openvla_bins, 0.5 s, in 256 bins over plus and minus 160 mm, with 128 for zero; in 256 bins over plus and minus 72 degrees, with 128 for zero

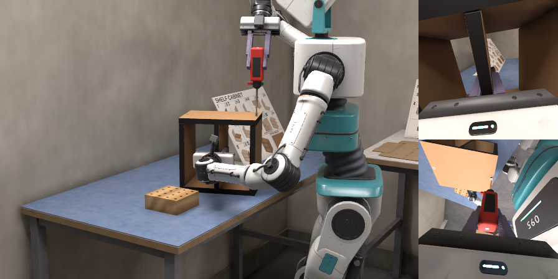R 155 -242 2014, -11 95 -30, 98 4 -21, 42. L 46 36 2131, 22 -22 95, 98 4 -21, 18. Base. Camera 605, 0 -98 -21

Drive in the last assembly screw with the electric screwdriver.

128 129 129 128 128 128 65 128 128 128 128 128 128 0 128 128 128
